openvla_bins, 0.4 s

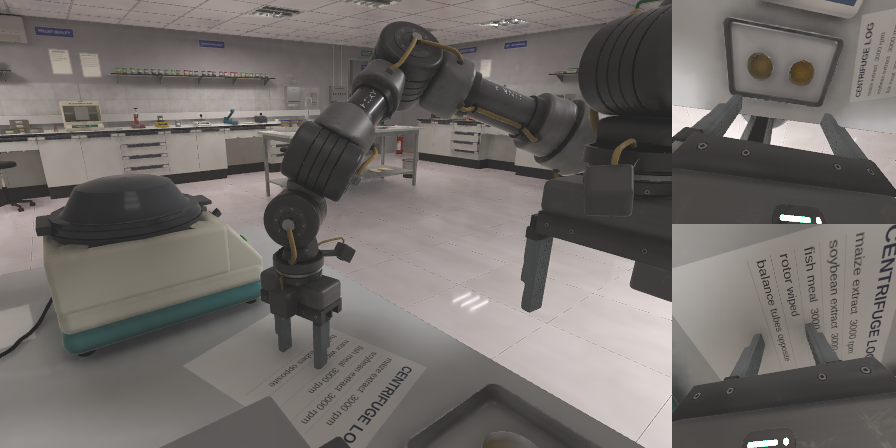R -50 185 570, 1 95 31, 81 17 -56, 58. L 224 87 330, 1 95 30, -52 -26 81, 110. Camera 377, -1 -95 -30

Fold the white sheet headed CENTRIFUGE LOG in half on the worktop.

128 129 128 128 128 128 133 128 128 128 128 128 128 255
